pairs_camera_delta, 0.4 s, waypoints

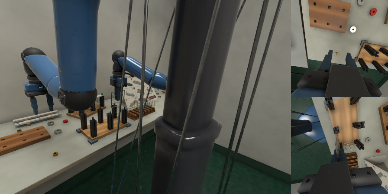R -157 5 761, -8 95 30, -74 -26 62, 6. L -454 56 587, -7 95 29, 65 -18 74, 45. Base. Camera 439, 7 -95 -30

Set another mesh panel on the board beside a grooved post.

R: position x=-2 y=+8 z=-1 rotation rx=-0.2 ry=-1.2 rz=-1.5 grip=-6 | L: position x=+0 y=+0 z=+1 rotation rx=+0.4 ry=+0.1 rz=+0.6 | base forward=+0 left=+0 turn_left=+0.0
